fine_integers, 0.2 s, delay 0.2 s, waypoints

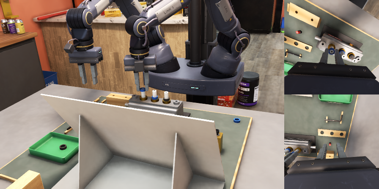R 585 -211 175, 0 1 -100, 18 -98 0, 32. L 504 -38 135, 0 0 -100, -35 94 0, 21. Base. Camera 1363 422 542, -80 -43 -41, -44 89 -8
58515,-21092,17494,-31236,-2846,-66,3199,50415,-3832,13480,5547,-30909,-19,2084,0,0,0

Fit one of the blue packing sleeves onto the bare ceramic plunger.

58526,-21099,17488,-31278,-2732,-232,3199,50403,-3819,11035,5677,-30886,26,0,-6,2,0
